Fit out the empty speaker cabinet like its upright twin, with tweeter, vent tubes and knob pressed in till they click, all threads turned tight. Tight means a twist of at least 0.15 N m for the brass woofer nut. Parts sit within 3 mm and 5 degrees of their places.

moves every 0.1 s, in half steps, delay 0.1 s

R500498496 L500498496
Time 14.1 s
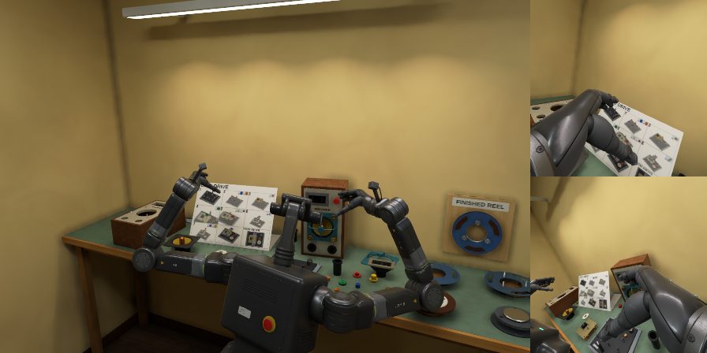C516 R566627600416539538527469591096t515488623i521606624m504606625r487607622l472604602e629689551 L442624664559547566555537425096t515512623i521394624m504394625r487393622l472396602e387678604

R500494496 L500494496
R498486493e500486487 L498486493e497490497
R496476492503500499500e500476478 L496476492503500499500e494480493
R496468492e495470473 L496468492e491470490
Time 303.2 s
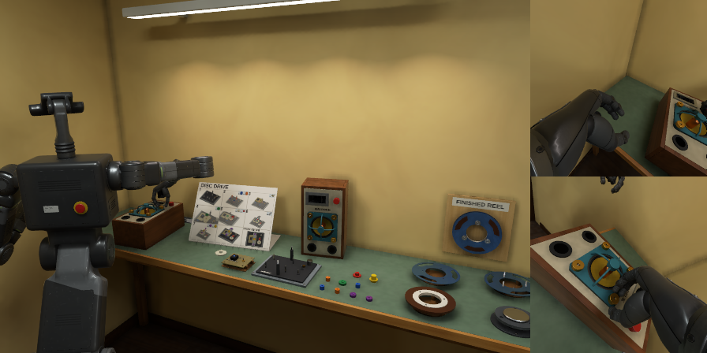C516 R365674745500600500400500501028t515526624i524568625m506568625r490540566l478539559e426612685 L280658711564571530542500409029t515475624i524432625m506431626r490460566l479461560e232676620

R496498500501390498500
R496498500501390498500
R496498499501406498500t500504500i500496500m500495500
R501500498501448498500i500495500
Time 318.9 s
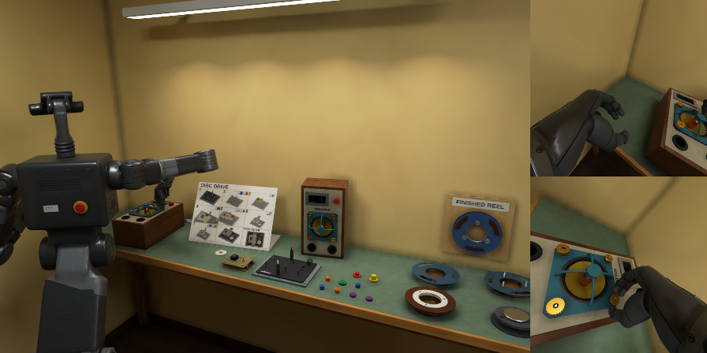C516 R365674744500600500439500580027t515526624i524568625m507568625r490541564l478540558e436602676 L279658711564571530542500409029t515475624i524432625m506431626r490460566l479461560e232676620

R500498500503434499500r500499501e493532506
R500498500500434500500
R498500499500430500500l500499501
R497496501500416500500
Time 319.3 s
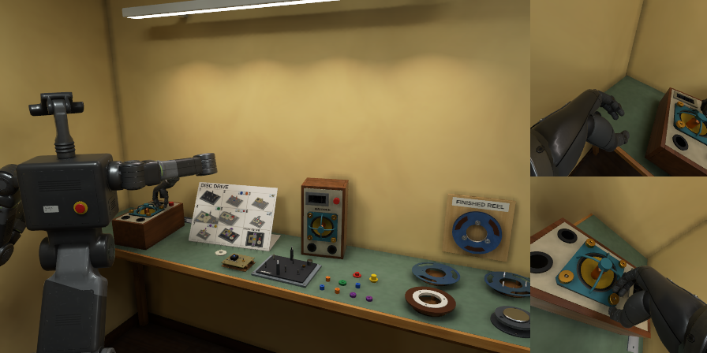C516 R365675745500600499410501544027t515526624i524568625m507568625r490540566l479540559e434607678 L279659711564571530542500409029t515475624i524432625m506431626r490460566l479461560e232676620

R498500499501400498500
R497498501500394500500
R496498499500390500500e403508564
R496498499501390498500
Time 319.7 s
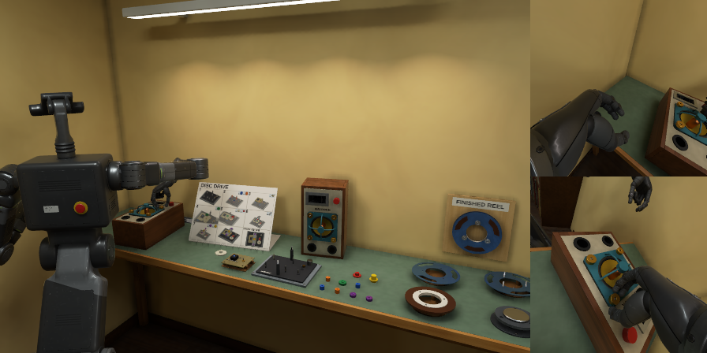C516 R365675745500600500403500478027t515526624i524568625m507568625r490540566l479539560e422613687 L279658711564571530542500409029t515475624i524432625m506431626r490460566l479461560e232676620

R498498499501394498500t500502500i499497500m500497500
R501500498501434498500t500504500i499495500m500495500
R501502498501476496500i500495500m500495500
Rt500503501i500495500m500494500
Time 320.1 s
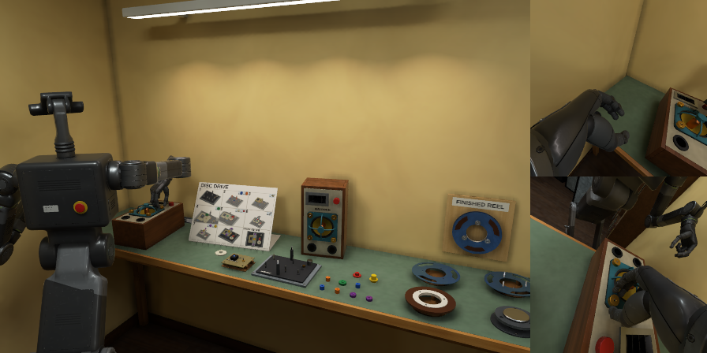C516 R364675745498600500438499422023t515528624i524566626m507566626r490540566l479539560e403614697 L279659711564571530542500409029t515475624i524432625m506431626r490460566l479461560e232676620

R503502499t500503501i500495500m500499500
R503502499t500504500
R503502499500510500500i500498499m500496499
R502502501500550500500t501510497i499495498m499492497r500501498l500501498e549498482
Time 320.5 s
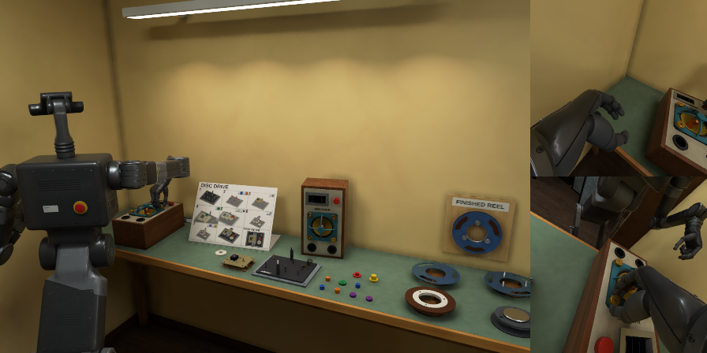C516 R364675745500600500439500421017t515531625i524562626m507564626r490540566l479539560e402614697 L279658711564571530542500409029t515475624i524432625m506431626r490460566l479461560e232676620

R503500499500590500500t502517494i498491497m499489496r500500497l501500497
R505498498502612501500t502519493i498490496m499489495l501501497
R503498497501614503500t502517494i498489497r500500497l501501497e605492437
R503498499501608503500i498489496r500500497
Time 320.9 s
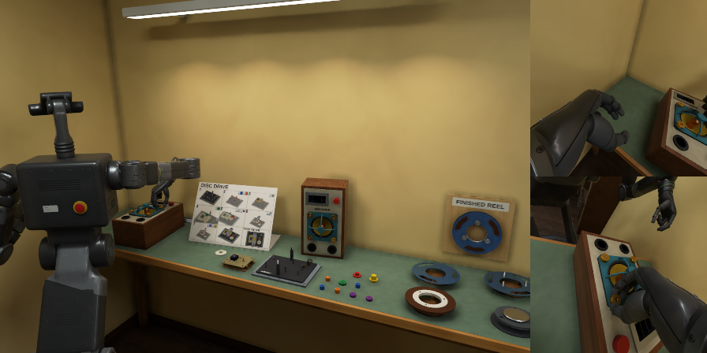C516 R365676745501600500404501473013t514534624i524562625m506562626r490540563l479540557e423613686 L279658711564571530542500409029t515475624i524432625m506431626r490460566l479461560e232676620

R503496499502600501500r500500497l500500498e569468447
R503496499502588501500r500500497l500500498
R503496499501574503500
R501496498501566503500r500501497l500501498e519464484
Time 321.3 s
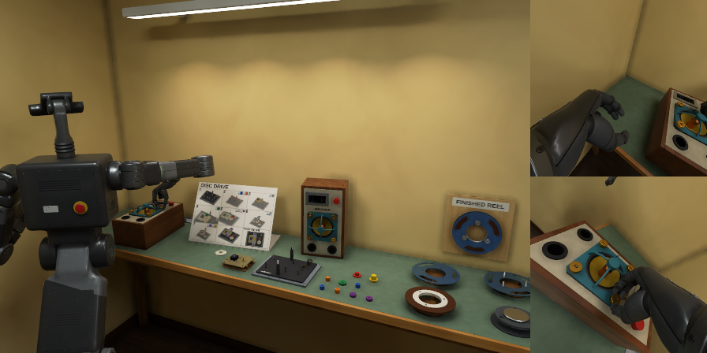C516 R365676745501600500406501534013t514534624i524561625m505562625r490540560l479540554e433608679 L279658711564571530542500409029t515475624i524432625m506431626r490460566l479461560e232676620

R501496498500564500500
R501496498500562500500e507484494
R501496498500562500500t503516494r499501499l500501498
R501496498502562501500
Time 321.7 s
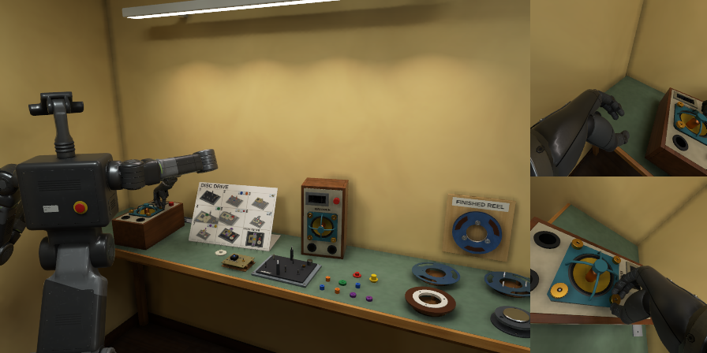C516 R365676745500600499431501572013t514534624i524561625m505562625r490541558l479541552e435603677 L279658711564571530542500409029t515475624i524432625m506431626r490460566l479461560e232676620

R501496498500566500500
R501496498500578500500r500501499
R498496499500590500500
R498496499500602500500
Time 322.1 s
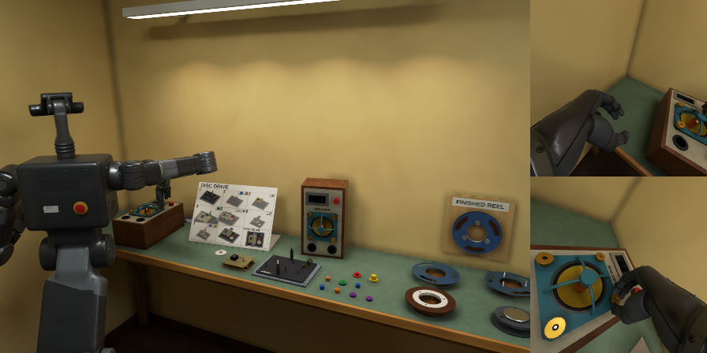C516 R364676744500600499474501597013t515534624i524562625m505562625r490542557l478542551e434605678 L279658711564571530542500409029t515475624i524432625m506431626r490460566l479461560e232676620

R498496499500610500500
R500496500500612500500e421516558
R500496500500612500500t501515495m501492497r500501499
R501496498501578498500t501516495
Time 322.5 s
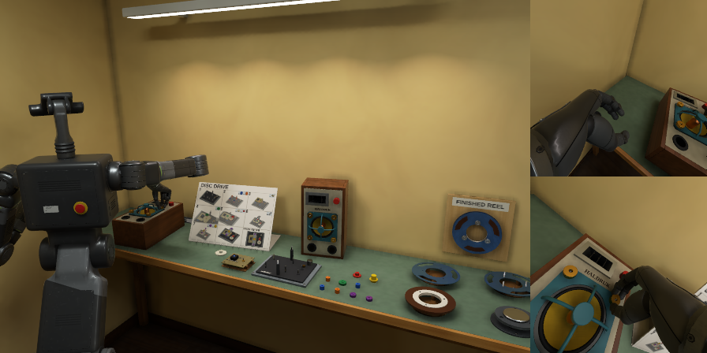C516 R364676745499600500549501587013t515533624i524561625m505561625r490542556l478542551e422610688 L279658711564571530542500409029t515475624i524432625m506431626r490460566l479461560e232676620

Rt502518494
Rt503516495i498491497
R501496498500500500500t503512497i498493498m500494498
Rt503513496m499493497
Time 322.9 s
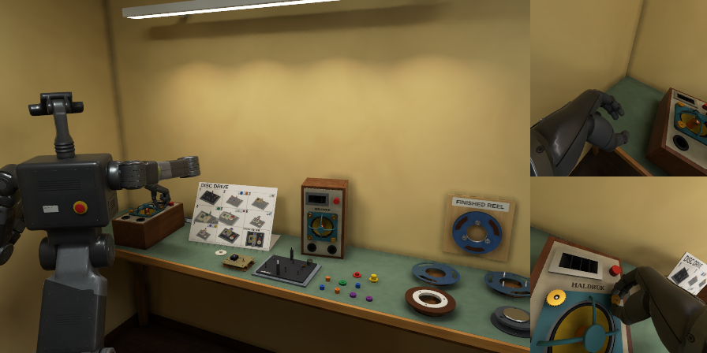C516 R364676745500600500575500566014t514532624i524560625m507561625r490543555l478542550e414612692 L279659711564571530542500409029t515475624i524432625m506431626r490460566l479461560e232676620

Rt502510497i498494498m500495498
R501494498t501505499i499497499m500498499
R501492498t500499500i501500500m501500500
R501492498500488500500i500501500m500501500
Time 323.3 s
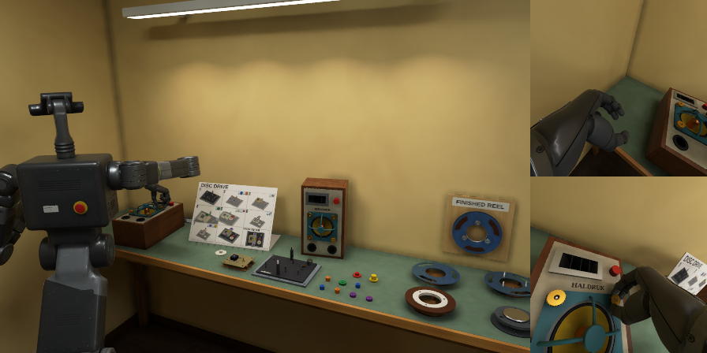C516 R364676745500600500575500566014t514532624i524561625m506561626r490543555l478542550e414612692 L279658711564571530542500409029t515475624i524432625m506431626r490460566l479461560e232676620

R501492498500472500500t500499500i500502500m500502500
R501496496500446500500t500499500i500503500m500502500e543486476
R501498496500420500500t500496500i500505500m500505500r500500501
R501498496500408500500t501495500i500505500m500505500r500499502l500499501e569478453
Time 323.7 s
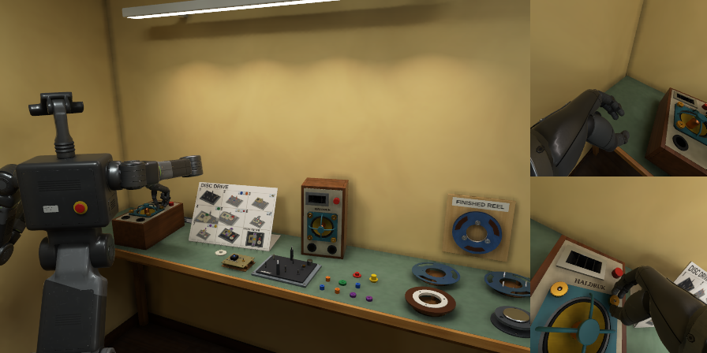C516 R364675745500600500560500580019t514530624i524563625m507564626r490543555l478542550e419610690 L279658711564571530542500409029t515475624i524432625m506431626r490460566l479461560e232676620

R501498496500408500500t501502500i499498500m500497499r500497510l501497509
R501500498500436500500t501506500i499495500m500494499
R501504498500472500500
R498506499t500505500i500499500m500496500
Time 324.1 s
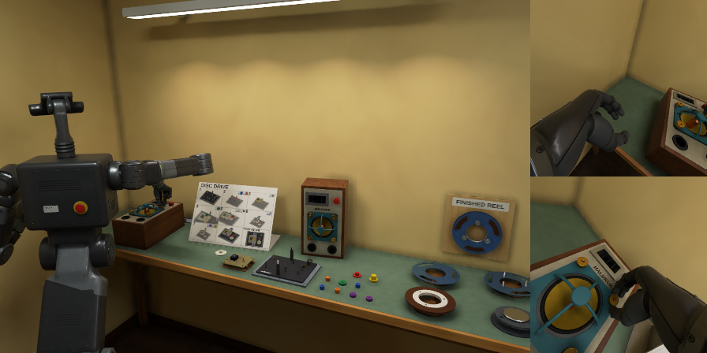C516 R365675745500600500505500600020t515529624i524564626m507563625r490540563l479539557e430607681 L280658711564571530542500409029t515475624i524432625m506431626r490460566l479461560e232676620

R499506497t501506498i499496499m500498499
Rt502518494i498490497m499493497r500501498l500501498
R499504497499502502500t504529487i498484494m499488494r500500497
R499504497500504500500t504530487i498483494m499486494l501500497
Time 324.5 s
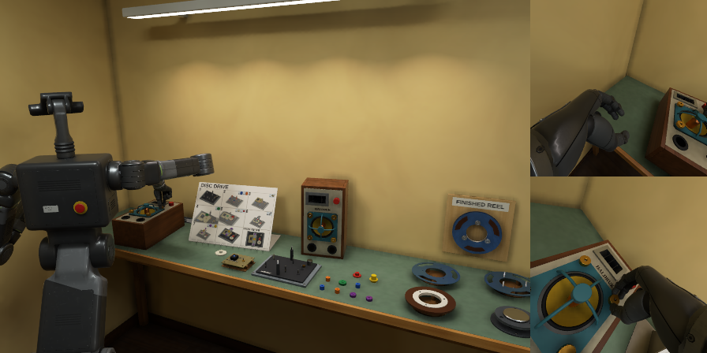C516 R364675745500600500502500600014t515533624i524563626m506561625r490541565l479539558e431607681 L279658711564571530542500409029t515475624i524432625m506431626r490460566l479461560e232676620

R501504498500504500500t504530486i497483493m499485493r500500497l501500498
R498504499500520500500m499485493r500500497l501500498
R498510499498542499500t504522490i497488496m500487494l500500498
R501508498498554499500t504519492i498490497m501489495r500500497l500500498
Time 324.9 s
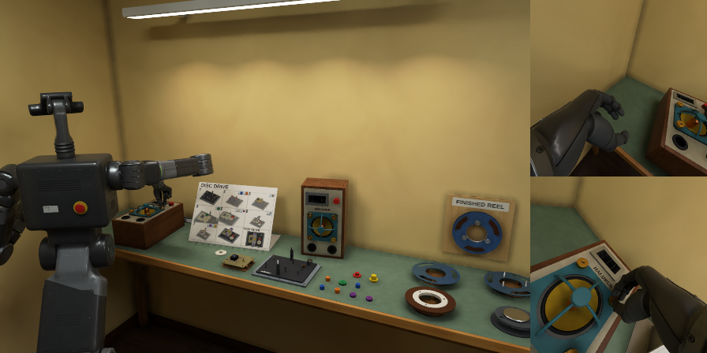C516 R364675745500600501518499598004t513539622i523557624m505559624r490540561l479540555e428608683 L279658711564571530542500409029t515475624i524432625m506431626r490460566l479461560e232676620

R501508498497556501500t505517493i499492498m501491496l500500498e461506530
R499510497497558501500t504513495i499495498m500493496r500501497l500501498
R499510497498558499500t503508497i499498499m500495498l500501498
R499510497498558499500t503504499i499500500m500497499l500501498
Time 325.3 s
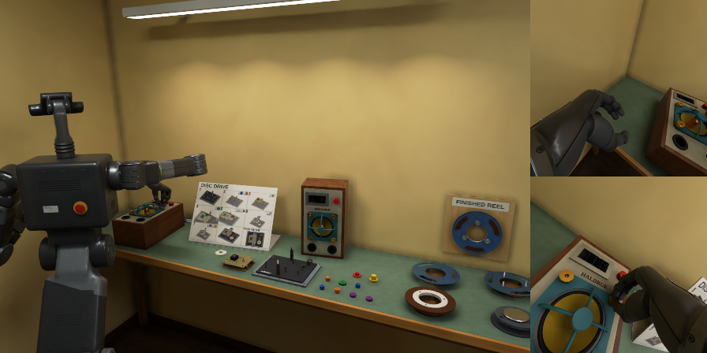C516 R364675745500600501551500586004t513539622i524556624m506559624r490541558l479540553e423609687 L279658711564571530542500409029t515475624i524432625m506431626r490460566l479461560e232676620

R499510497498556499500t503502499i499500500m500498499r499501499
R499510497498540499500t503503499l500501499
Rt503505499i499499500m500497499r500501499
Rt504509497i499497499m500495497r500501499
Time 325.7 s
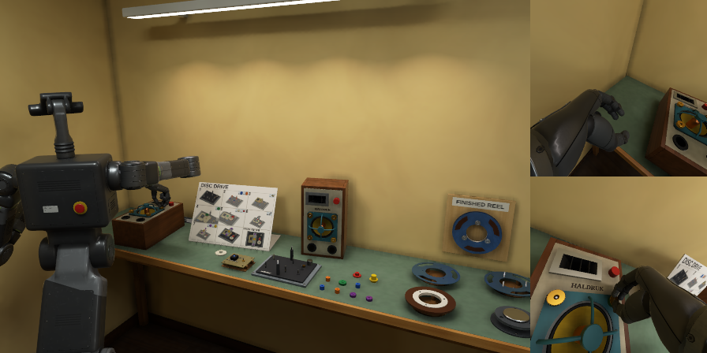C516 R364675745500600501575499566005t513539622i523557624m506560625r490542557l478541551e415612692 L279658711564571530542500409029t515475624i524432625m506431626r490460566l479461560e232676620

Rt504512496i499495499m500493497
hold
R501508498t504508497i499498499m500495498r500500501l500500501
R499506497t503497500i500505500m500502499r500500504l500499503
R499504497497490501500t502488502i501511502m500508501r500498508l500499505
R499504497499472502500t502486502i501511502m500509501r500499505l501498507e521490489
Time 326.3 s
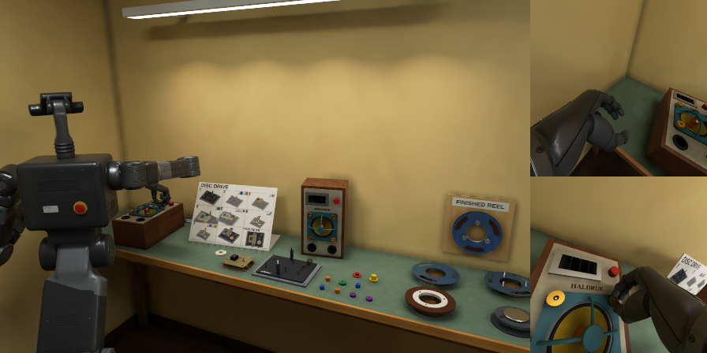C516 R364675745500600500575499566006t514539622i523558623m506561624r490542559l478541553e414612692 L279658711564571530542500409029t515475624i524432625m506431626r490460566l479461560e232676620

R503504497500446500500t501484503i501511502
R503498499500422500500i500504500r500500502l501499503
R503496497500408500500t500498500i500501500r500499503e566482454
R501496496502406501500t500506500i500497500m500498500l500500501
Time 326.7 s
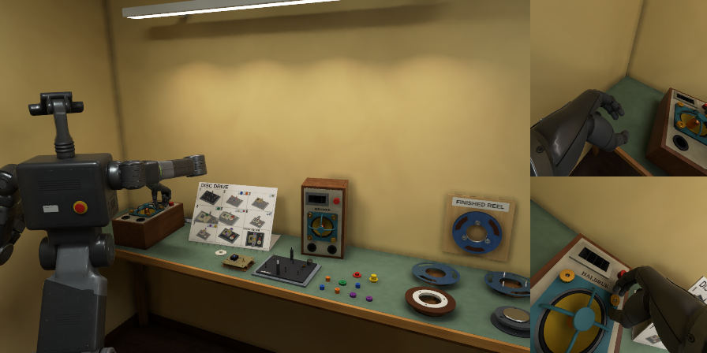C516 R364675745500600499539501592032t515523625i524570626m506569625r490541564l479539559e422610688 L279658711564571530542500409029t515475624i524432625m506431626r490460566l479461560e232676620

R501500498502436501500t500508500i500494500m500495500
R500502500500472500500t500506500i500494500m500495500r500500501
R498504499500494500500t500505500i500494500m500495500
R498504499t500505500i500499500m500495500
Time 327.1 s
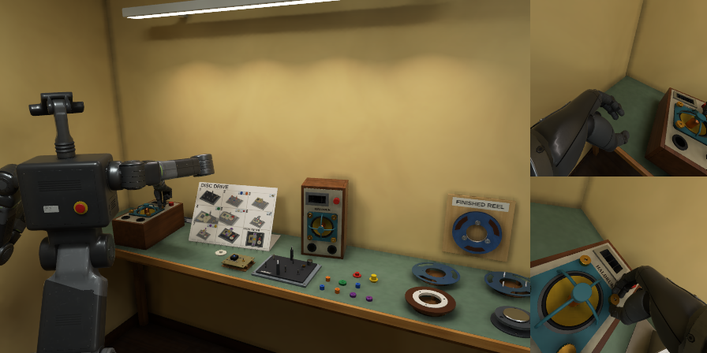C516 R365676745500600500502500600019t515530625i524564626m506564625r490540566l479539560e431608681 L280658711564571530542500409029t515475624i524432625m506431626r490460566l479461560e232676620

R499502497500502500500t500507498i499496499m500497499r500500499
R501500498500504500500t502518493i498490496m500493496r500500497l500500498
Rt503524490i498486495m500490494l501500497
R500500500500504500500t503519493i498488496m500491496r500500497
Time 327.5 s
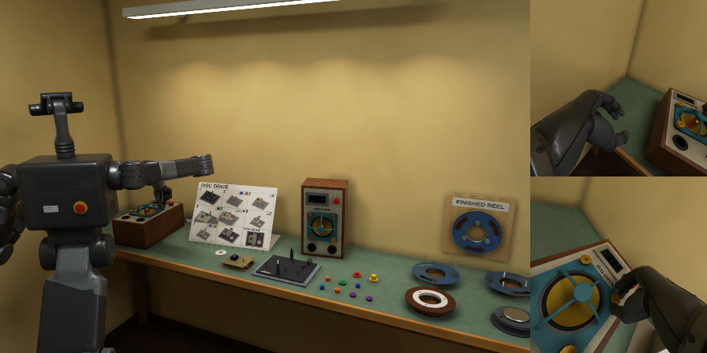C516 R364676745500600500503500600014t515533624i524563625m506562625r490540564l478539559e431608681 L279658711564571530542500409029t515475624i524432625m506431626r490460566l479461560e232676620

R498498499500520500500t503521492i498488496m499491496r500500497l501501497
R498498499500540500500t503522491i498487496r500500497
R498498499500552500500r500500497l500500498e466504528
R500498500500556500500t506525490i497486495m500489495r500500497l500500498
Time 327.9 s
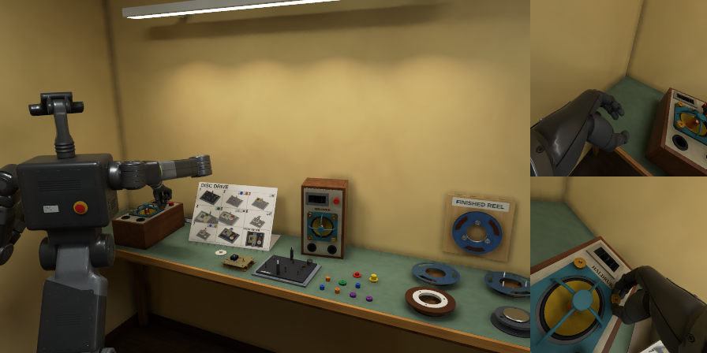C516 R364676744500600500522500598013t512534623i524562625m506562624r490540561l479540555e428609683 L279658711564571530542500409029t515475624i524432625m506431626r490460566l479461560e232676620

R500498500500558500500t508528488i497486495m500487494l500500498
R500498500500558500500t510530486i497485494m500486493r500501498l500501498
R500498500500556500500t511529487i497486494m499487494r500501498l500501498
R500498500500554500500t511527488e456506526
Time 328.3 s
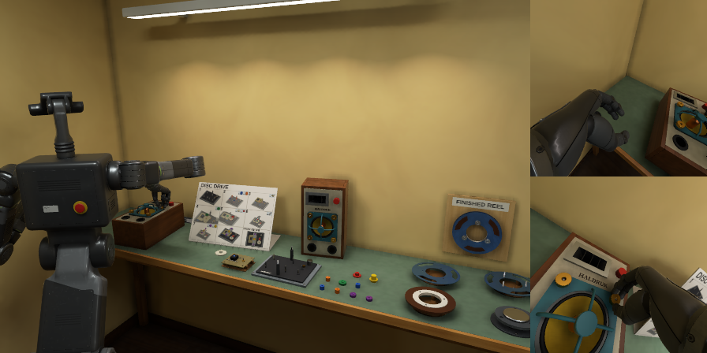C516 R364676744500600500560500580012t510535623i525561625m506561624r490540558l479541553e420611689 L279658711564571530542500409029t515475624i524432625m506431626r490460566l479461560e232676620

R500498500498538499500t512526489i496487495m499488494r499501499
Rt512524490m500491496l500501499
Rr500502499
Rt513523490i497487495m501492496
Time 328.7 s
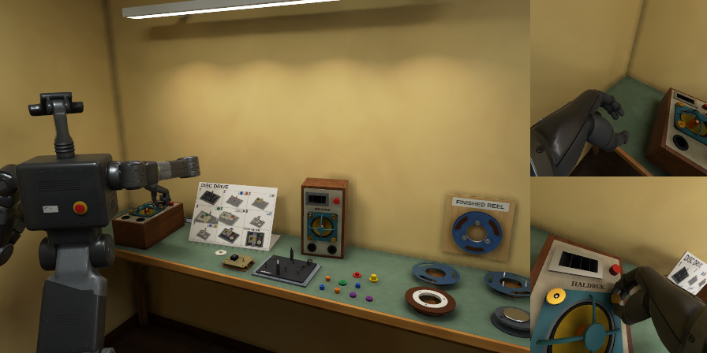C516 R364676744500600500576500565011t510535623i524562625m505560624r490541557l478542551e414612692 L279658711564571530542500409029t515475624i524432625m506431626r490460566l479461560e232676620

Rt511520493i497489496m501493497
R499496502t505509498i499495499m500497499r499500500
R499494502t499500500i500499500m499500500r499499500
R499492502502488501500t499499500i500501500m499501500
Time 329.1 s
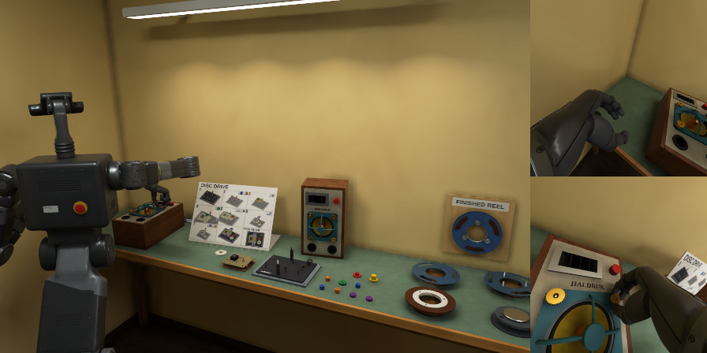C516 R364676744500600500576500565013t511533624i525563625m505560624r490542556l478542551e414612692 L279658711564571530542500409029t515475624i524432625m506431626r490460566l479461560e232676620

R500492500502470501500t500499500i500502500m500502500
R500492500500444500500t500499500i500502500m500503500
R501494498500422500500t501496500i500504500m500505500r500500501l500500501
R501498496500408500500t503494500m501507500r500499504l501498503e566480454
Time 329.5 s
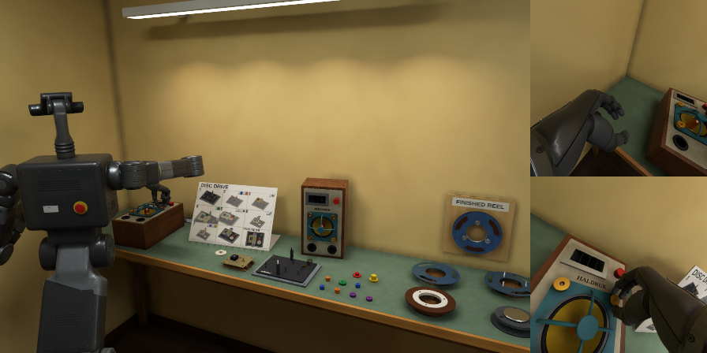C516 R364675745500600500547500588019t510531624i525565625m505564624r490542556l478542551e422611688 L279658711564571530542500409029t515475624i524432625m506431626r490460566l479461560e232676620

R501500496500406500500t505501501i499498500m502501501r500499510l501497508
R501500498500436500500t504505501i499495500m502497501
R501502498500472500500t502505501m501497501r500500506
R498504499t501504500m500495500
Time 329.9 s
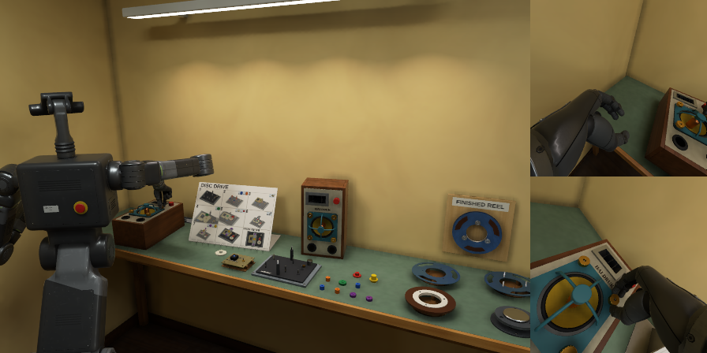C516 R365675745500600500503500600019t514531625i524564626m507565625r490540565l479539559e430608681 L280658711564571530542500409029t515475624i524432625m506431626r490460566l479461560e232676620

R498506499t501505498m500498499
R501504498500502500500t502518494i499491498m499492497r500500498l500500499
R501502498500504500500t504530487i498486495m499488494r500500497l501500497
Rt504534485i497483494m499485493
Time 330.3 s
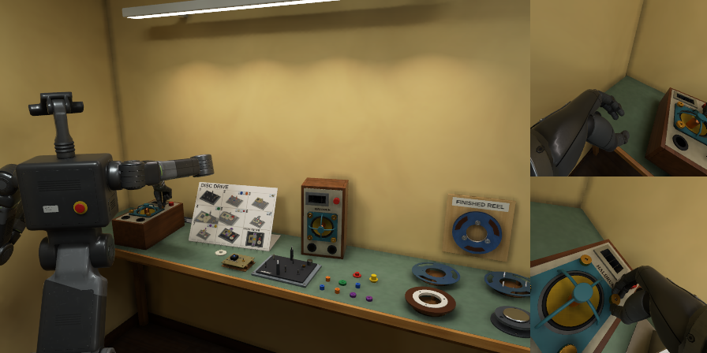C516 R364676744500600500503500600014t515533624i524562626m506562625r490540565l479539558e431608681 L279658711564571530542500409029t515475624i524432625m506431626r490460566l479461560e232676620

R500500500500502500500t504532485r500500497l501501497
R500500500500518500500t504531486r500500497l501501497
R500500500500540500500t503530487i497484494m500487494
R500500500500554500500t503528488i497485494r500500497l500500498e466504528
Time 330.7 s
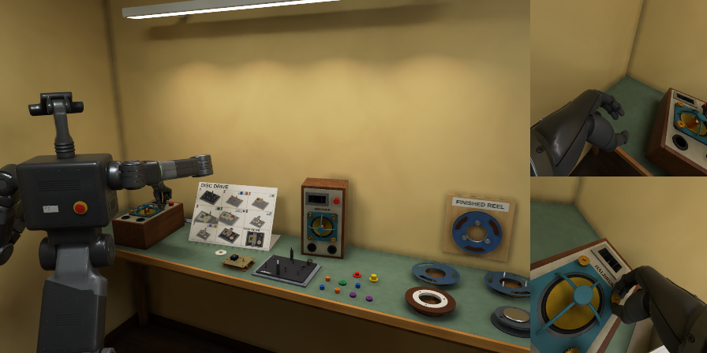C516 R364676744500600500517500598013t513534624i524561625m506563625r490540561l479540554e428610683 L279658711564571530542500409029t515475624i524432625m506431626r490460566l479461560e232676620

R500500500500556500500t505526489i497487495m499488495l500500498
R502500501500556500500t507524491i498489496m499488495r500501497l500500498
R503500499500556500500t509523491i498490496l500501498
R504498500500558500500t511522492m500489495r500501498
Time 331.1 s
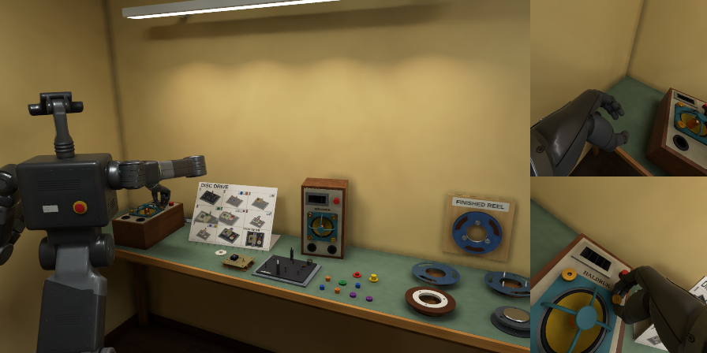C516 R364676745500600500551500586012t509535623i524560625m506563625r490541558l479540552e422611688 L279658711564571530542500409029t515475624i524432625m506431626r490460566l479461560e232676620

R504498500498556499500t512521493i497491497r500501498e459510523
R503498499498538499500l500501499
hold
R505498498500504500500t513521492m499489496r500501499
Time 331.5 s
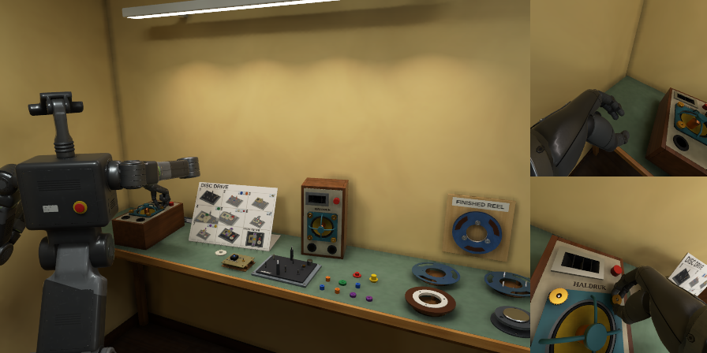C516 R364676745500600500575500566012t509535623i524560625m506563625r490542556l478541551e414613692 L279659711564571530542500409029t515475624i524432625m506431626r490460566l479461560e232676620

Rt513520493i497492497m499490496
Rt512517495i498493498m500492497
Rt504507498i499497499m500496499
Rt499500500i501500500m501500500r500499500
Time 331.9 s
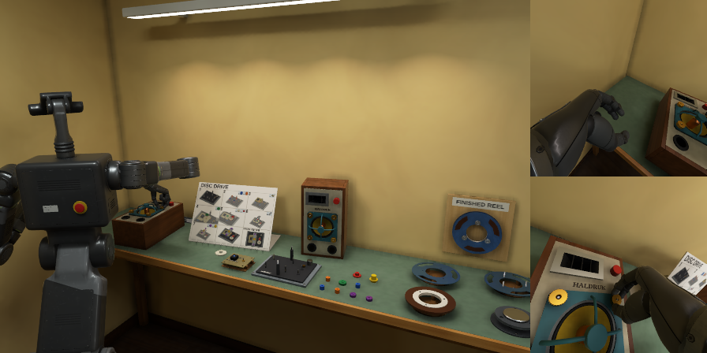C516 R364676745500600500576500565013t510533624i525560625m506563625r490542556l478542551e414613692 L279658711564571530542500409029t515475624i524432625m506431626r490460566l479461560e232676620

Rt499499500i500501500m500501500
Rt499499500i500502500m500502500
Rt500499500i499502500m500503500
Rt500496500i499504500m500505500r500500501
Rt503491500i499508500m500506500r500499504l500499501
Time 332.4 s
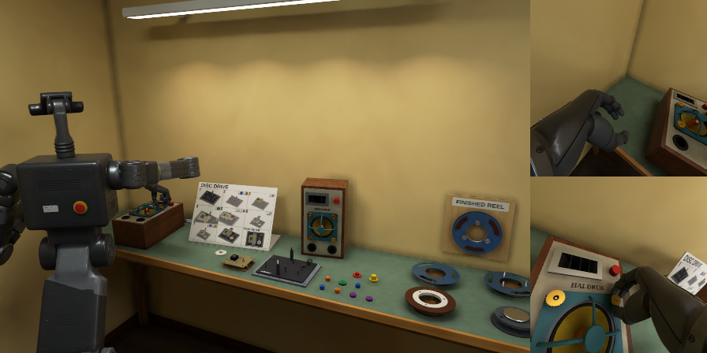C516 R364676745500600500576500565018t509531624i525563625m506565625r490542556l478542551e414613692 L279658711564571530542500409029t515475624i524432625m506431626r490460566l479461560e232676620

Rt505490500i499506500m500504500r500499503l500498505
Rt506491500m500501500r500499506l500499504
Rt504497500l501499506
Rt501502500
